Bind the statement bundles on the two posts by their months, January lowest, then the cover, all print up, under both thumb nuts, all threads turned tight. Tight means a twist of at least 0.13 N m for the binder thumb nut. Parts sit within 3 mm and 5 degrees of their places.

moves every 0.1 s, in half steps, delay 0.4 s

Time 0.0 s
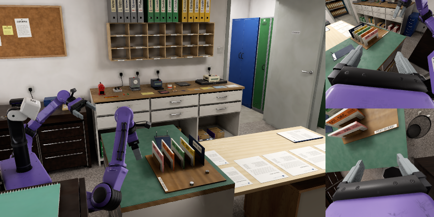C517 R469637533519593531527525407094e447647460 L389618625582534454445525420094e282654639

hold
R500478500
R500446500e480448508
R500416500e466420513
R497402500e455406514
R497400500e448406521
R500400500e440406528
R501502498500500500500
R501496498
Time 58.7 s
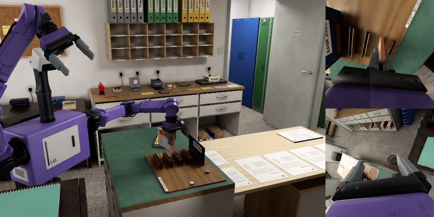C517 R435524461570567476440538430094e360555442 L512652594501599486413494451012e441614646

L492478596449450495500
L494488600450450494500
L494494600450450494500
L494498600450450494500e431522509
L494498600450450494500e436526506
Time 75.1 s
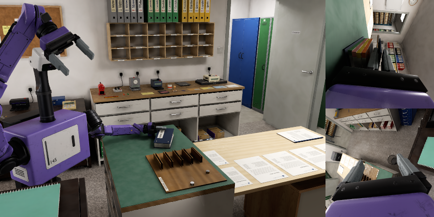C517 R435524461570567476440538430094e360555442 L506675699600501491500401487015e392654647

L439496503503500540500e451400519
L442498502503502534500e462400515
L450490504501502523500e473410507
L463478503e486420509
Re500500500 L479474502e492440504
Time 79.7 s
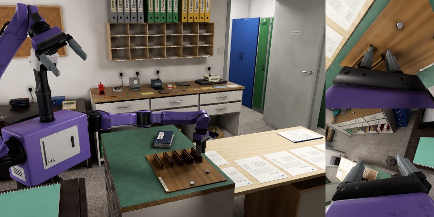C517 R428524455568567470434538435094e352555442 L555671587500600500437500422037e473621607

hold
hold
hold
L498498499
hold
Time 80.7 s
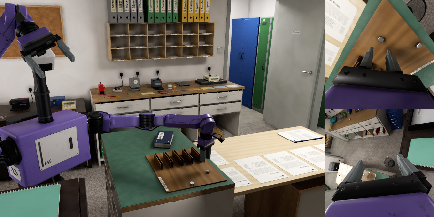C517 R422524450566567466430538440094e345555442 L558671573500600500432500427037e478621599

L494536488500422500500
L492556484500402500500
L492560484500412500500
L494544488500442500500
hold
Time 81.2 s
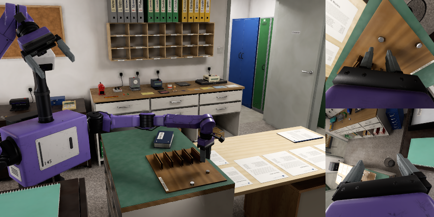C517 R422524449566567466430538440094e345555442 L558671573500600500435500424037e478621599

hold
hold
hold
hold
hold
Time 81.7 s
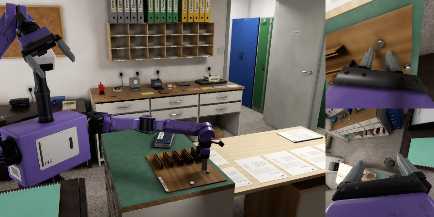C517 R422524449566567466430538440094e345555442 L556681570500600500486500401037e477626599

hold
L500500503
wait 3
L520512497
L536524494
L536536494
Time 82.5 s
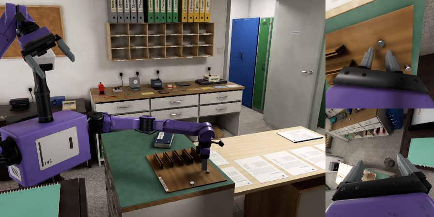C517 R422524450566567466430538440094e345555442 L556681571500600500486500401037e477626599

L521536495
L506526499500500500500
L500512500
hold
hold
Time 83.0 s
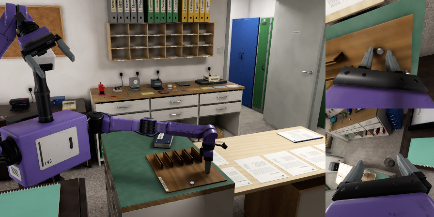C517 R422524449566567466430538440094e345555442 L562686570500600500486500401037e480626587

L501500498500500500463
hold
L500500500
hold
hold
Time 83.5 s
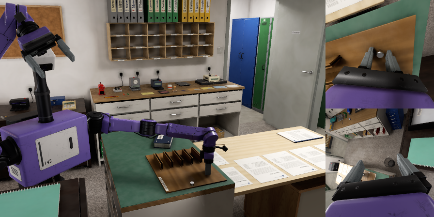C517 R422524450566567466430538440094e345555442 L562688570500600500486500401031e480627586

hold
hold
L500470500500462500500
L500438500500422500500
L499408502501392498500
L493404510500388500500
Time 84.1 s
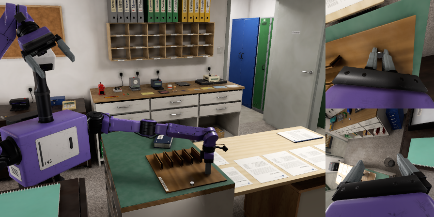C517 R422524450566567466430538440094e345555442 L562688570500600500486500401018e480627586

L471424543500388500500e485490575
L447454580499388502500
L428480613499386502500
L420492627499386502500
L417498628499386502500
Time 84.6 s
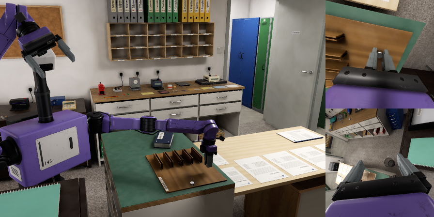C517 R422524450566567466430538440094e345555442 L562675570501600500539500408018e480622590

L417498625500388503500
L416500622499388502500
L417500625499388502500
L415500626499386502500e409440575
L417500628498386503500e409454560
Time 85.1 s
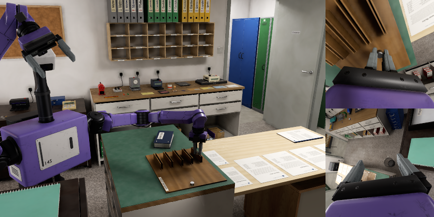C517 R422524450566567466430538440094e345555442 L548669593501600500595499470018e468622619

L417502625496386502500e408464552
L418502626499386502500e411464541
L418500626499386502500
L419500624499386502500
L426506612500388500500
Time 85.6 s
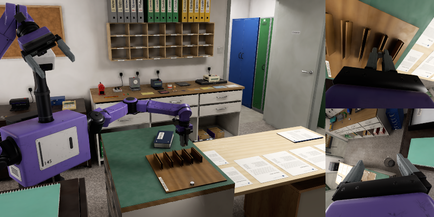C517 R422524450566567466430538440094e345555442 L531669620501600501585499553018e448609638

L439512594500394500500
L462512559502426501500
hold
L496502505
hold
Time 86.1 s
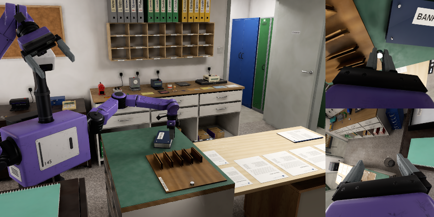C517 R422524450566567466430538440094e345555442 L513669647500600500514500599018e430604647

L498500499500500500500
hold
hold
L498518499e503498500
L498534499
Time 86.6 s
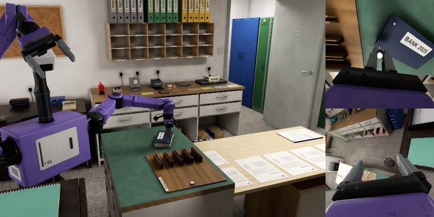C517 R422524449566567466430538440094e345555442 L509671655500600500482500598018e426605648

L496540499
L498532499
L499520502
L500512500
L504506501
